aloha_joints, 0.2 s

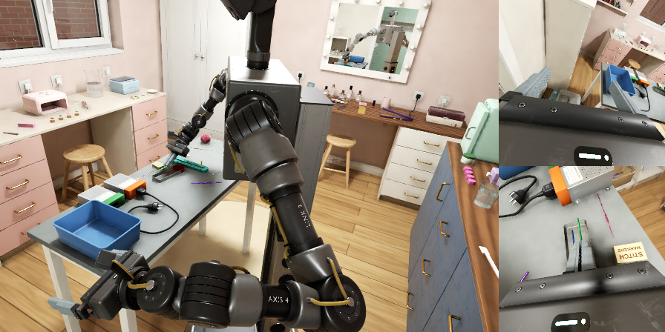R joints 30 75 -87 80 4 32 -129, 406 -501 58, 48 59 -64, 77 -63 0, 2. L joints -35 41 50 126 -51 6 -117, 393 456 315, 85 -43 -31, -42 -90 9, 110. Torso joints 856. Base. Camera 139 906 811, -9 -88 -46, -99 6 8
[-0.616, 0.722, 0.866, 2.208, -0.885, 0.107, -2.042, 1.00, 0.522, 1.313, -1.525, 1.394, 0.067, 0.555, -2.256, 0.02, 0.856, 0.000, 0.000, 0.000]

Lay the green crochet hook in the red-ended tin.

[-0.617, 0.721, 0.867, 2.209, -0.885, 0.107, -2.042, 1.00, 0.531, 1.307, -1.540, 1.391, 0.072, 0.551, -2.257, 0.00, 0.856, 0.000, 0.000, 0.000]
